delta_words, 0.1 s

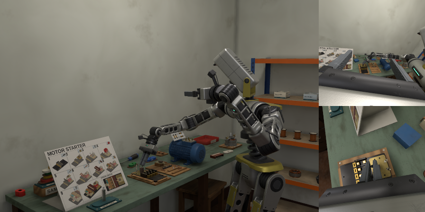R -105 632 1972, -39 83 -40, -71 1 71, 8. L 171 159 1506, -47 7 88, 88 -3 47, 110. Base. Camera 717, 0 14 99, 100 0 0

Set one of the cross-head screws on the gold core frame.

R left 22 down 13 near 10 ccw 4 close 3 L right 0 B500500500
